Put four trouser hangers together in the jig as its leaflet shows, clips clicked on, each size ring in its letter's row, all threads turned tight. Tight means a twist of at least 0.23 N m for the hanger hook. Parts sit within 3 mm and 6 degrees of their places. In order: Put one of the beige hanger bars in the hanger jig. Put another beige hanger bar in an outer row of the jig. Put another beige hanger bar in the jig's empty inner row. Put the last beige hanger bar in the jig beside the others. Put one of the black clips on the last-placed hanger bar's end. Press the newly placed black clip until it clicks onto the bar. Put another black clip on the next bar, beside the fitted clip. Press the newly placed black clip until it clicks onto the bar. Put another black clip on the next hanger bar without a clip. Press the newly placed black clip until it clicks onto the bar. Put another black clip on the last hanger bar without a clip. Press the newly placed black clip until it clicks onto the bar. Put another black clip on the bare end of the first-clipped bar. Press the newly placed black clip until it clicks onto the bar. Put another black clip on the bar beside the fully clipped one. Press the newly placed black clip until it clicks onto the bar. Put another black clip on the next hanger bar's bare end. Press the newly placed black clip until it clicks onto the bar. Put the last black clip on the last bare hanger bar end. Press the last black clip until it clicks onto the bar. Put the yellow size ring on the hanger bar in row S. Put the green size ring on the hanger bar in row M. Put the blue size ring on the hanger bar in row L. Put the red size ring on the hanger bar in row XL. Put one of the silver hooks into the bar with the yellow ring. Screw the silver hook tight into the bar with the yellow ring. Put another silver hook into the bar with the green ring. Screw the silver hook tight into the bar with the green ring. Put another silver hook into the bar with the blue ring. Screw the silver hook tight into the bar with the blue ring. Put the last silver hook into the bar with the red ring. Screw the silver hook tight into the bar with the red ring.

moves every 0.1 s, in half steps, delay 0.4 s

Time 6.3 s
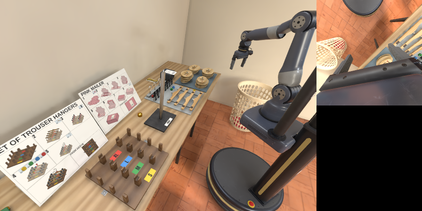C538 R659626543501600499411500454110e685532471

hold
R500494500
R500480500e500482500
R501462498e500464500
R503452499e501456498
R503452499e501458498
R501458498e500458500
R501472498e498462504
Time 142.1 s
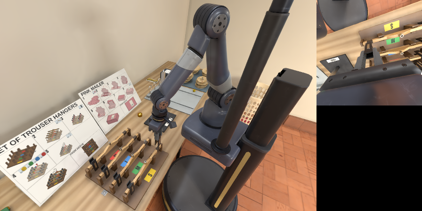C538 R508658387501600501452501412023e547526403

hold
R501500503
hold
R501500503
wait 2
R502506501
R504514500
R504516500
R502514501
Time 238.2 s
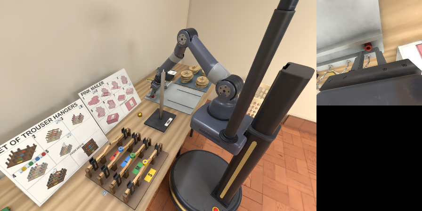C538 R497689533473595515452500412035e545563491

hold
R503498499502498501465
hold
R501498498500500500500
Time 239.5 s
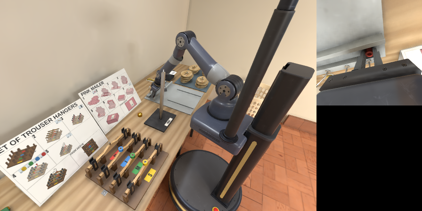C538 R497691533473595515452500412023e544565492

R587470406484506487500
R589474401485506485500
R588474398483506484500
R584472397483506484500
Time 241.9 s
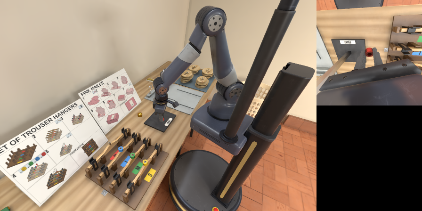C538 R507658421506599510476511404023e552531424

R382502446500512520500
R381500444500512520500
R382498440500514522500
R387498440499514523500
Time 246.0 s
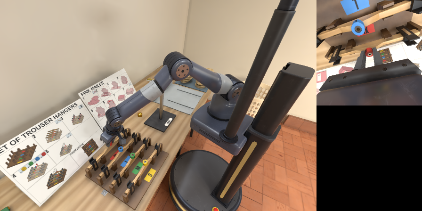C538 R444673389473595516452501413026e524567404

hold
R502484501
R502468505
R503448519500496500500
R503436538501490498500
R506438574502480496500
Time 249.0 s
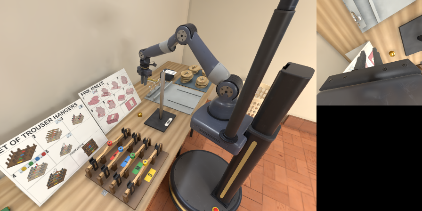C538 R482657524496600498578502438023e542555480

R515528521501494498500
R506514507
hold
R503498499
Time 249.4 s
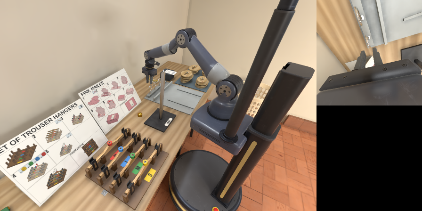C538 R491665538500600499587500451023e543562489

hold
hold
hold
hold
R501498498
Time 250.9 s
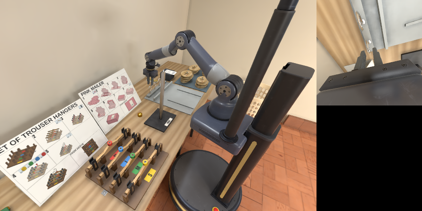C538 R491668539501600500588499452023e542564490

R503542499
R503530499
R502518501
R500506500
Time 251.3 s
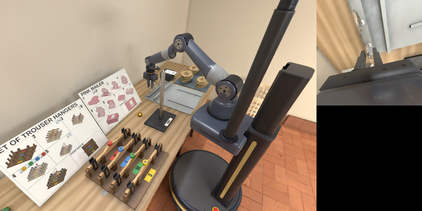C538 R491678539501600500588500452023e541570492

hold
R503498499500500500477
hold
hold
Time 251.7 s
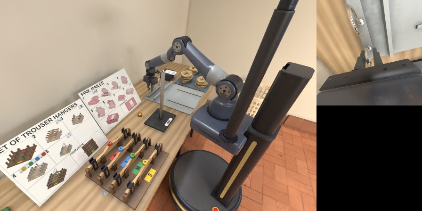C538 R491682539501600500588500452023e540572493

hold
hold
hold
hold
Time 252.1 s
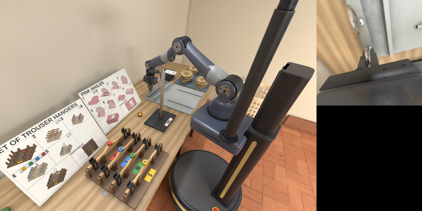C538 R491682539501600500588500452006e540572492

hold
R503482499
R500464496
R490442483
R476428464
R458426435500496500500
R445434410
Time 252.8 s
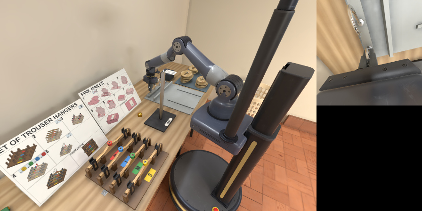C538 R491680539500600501588500452005e540570492

R443442392498494499500
R449446388
R457450385499494502500
R463454381499494502500
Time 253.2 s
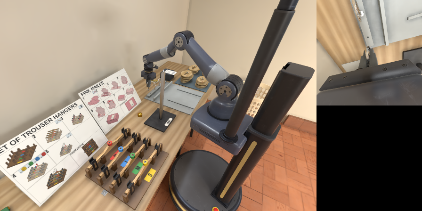C538 R485666529500600501589500454005e539560482

R473460378498494499500
R480466372498494499500
R488472369498494499500
R496478370498494499500
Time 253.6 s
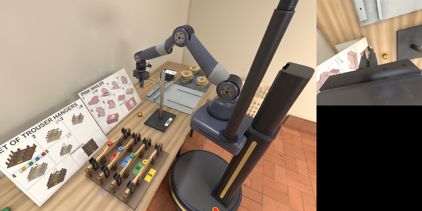C538 R474655505500600501590500457005e537551468

R505484370500494500500
R513488366499494502500
R518492369497494501500
R523496368498494499500
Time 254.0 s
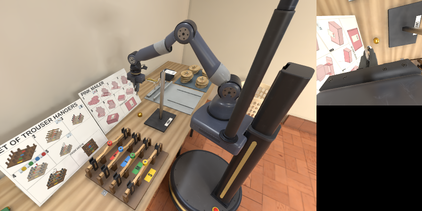C538 R470649477501600500592499461005e538544453

R527500368498494499500
R531502370498494499500
R533504371498494499500
R534506371498494499500
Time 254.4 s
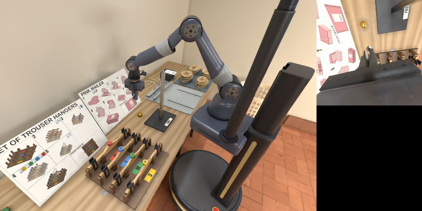C538 R473647449501600500594500465005e541538439

R536508372498494499500
R536508372497494501500
R536508372497494501500
R534506371498494499500
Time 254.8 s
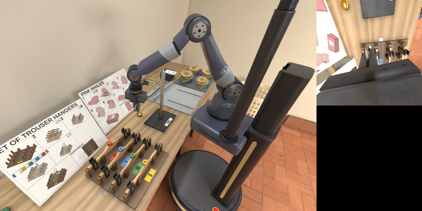C538 R479648420501600501595499469005e545536426

R531506370498494499500
R529506373500494500500
R526512387500494500500
R520520404498496499500
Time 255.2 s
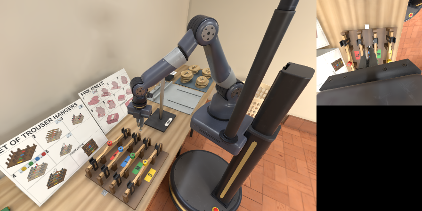C538 R487650393501600500596499474005e547536413

R511528442
R504528476
R500518496
R502506501500498500500
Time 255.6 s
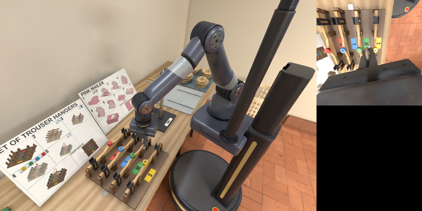C538 R493652367501600501598499478005e548541400

hold
hold
hold
hold
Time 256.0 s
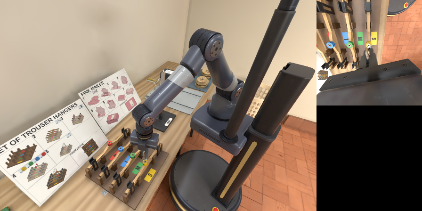C538 R494657361501600500598499478005e547544397

R501498503
R500498504
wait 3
R500504500
R500510500499500502500
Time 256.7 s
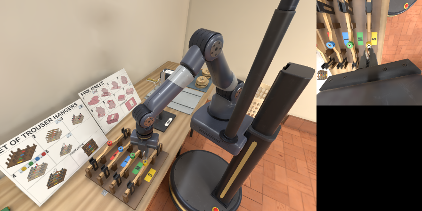C538 R494657362501600500598499479005e547543398

R500512500
R502510501
R502510501
R502510501
R502510501
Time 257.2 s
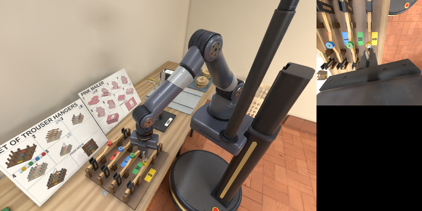C538 R493659361501600500598499479005e546544397

R502508501
R501506503
hold
R501504503
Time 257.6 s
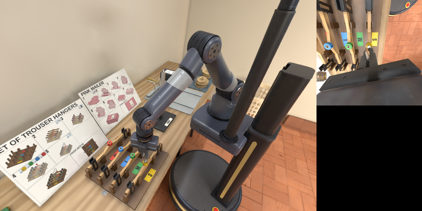C538 R494661361501600500598499479005e545545396

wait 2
R501504503498548499500
R501504503498594499500
R502504501497614501500
R502504501497612501500
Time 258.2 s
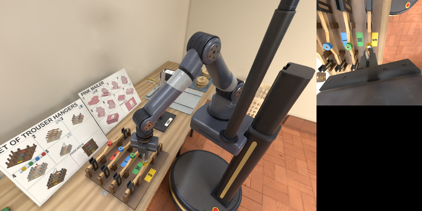C538 R493662361501600500598499479005e545546396

R502504501497614501500
R501504503497614501500
R501504503497614501500
R501504503497614501500
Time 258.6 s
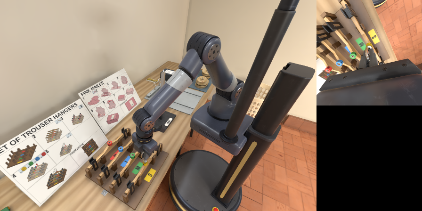C538 R493662361501600500557500418005e545546396

R501504503497614501500
R501504503497614501500
R501504503497614501500
R501504503497614501500
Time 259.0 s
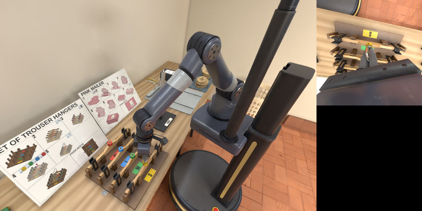C538 R493662362500600500477500403005e545546396

R502504501497612501500
R502504501497614501500
R502504501497614501500
R502504501497606501531
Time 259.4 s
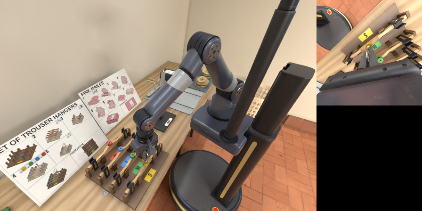C538 R493662362500600500417500444005e545546396

R501504503497566501500
R501504503499526502500
hold
hold
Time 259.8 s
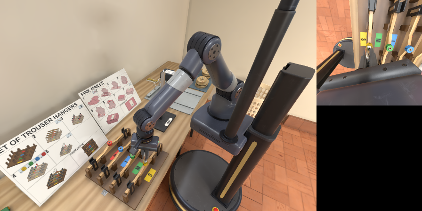C538 R494662362500600501405500532007e545546396

R500498500
R500498500500492500523
R502500501500450500500
R502500501501406498500
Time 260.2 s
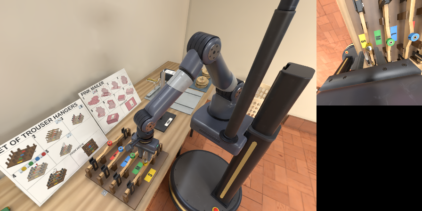C538 R494663362499600501409499543036e545546396

R502498501501384498500
R500498500500380500500
R501498503500378500500
R501500503500380500500
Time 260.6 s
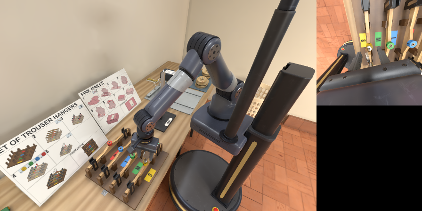C538 R494663362500600501400500508056e545546396

R502500501500382500500
R502500501501378503500
R502498501501378503500
R502498501500382500500
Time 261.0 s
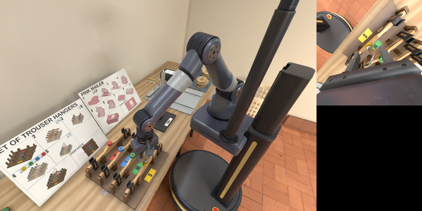C538 R493663362500600500431500428059e545546396

R499498502500380500500
R499498502502382501500
R502498501502380501500
R502500501500382500500
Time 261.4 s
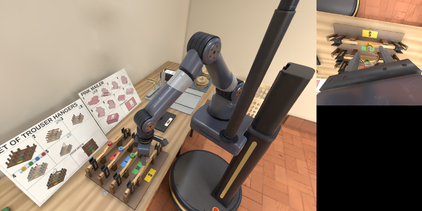C538 R494663361500600500515500401059e545546396

R502500501500380500500
R502498501499382502500
R502498501501380503500
R501498503501380503500
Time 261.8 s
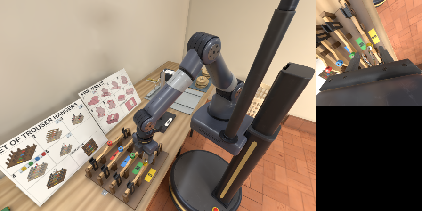C538 R493663361500600500587500450059e545546396

R501500503502378501500
R501500503500382500500
R502500501500378500500
R502498501502380501500
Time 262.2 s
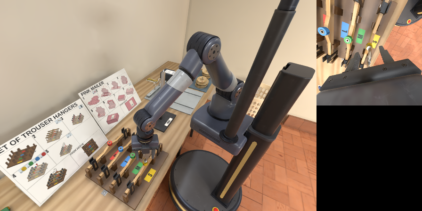C538 R494663361500600500593500537059e545546396

R502498501501380503500
R502498501499390502478
R501498503500428500500
hold
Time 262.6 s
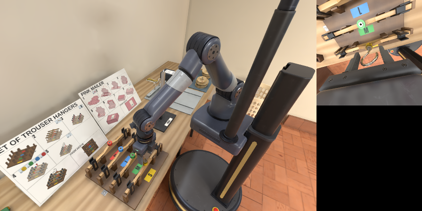C538 R494663362501600500529500596059e545546396

R499500502500496500500
hold
hold
R502498501500502500497
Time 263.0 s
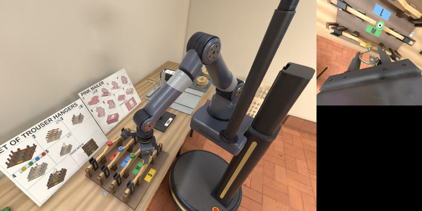C538 R494663362501600500476500597042e545546396

hold
R502498501500508500490
R502500501500550500490
R502500501500594500490
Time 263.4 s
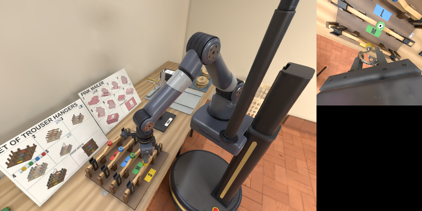C538 R493663362501600500476500597035e545546396

R502500501498616499490
R501498503498620499483
R501498503500620500500
R501500503500620500500
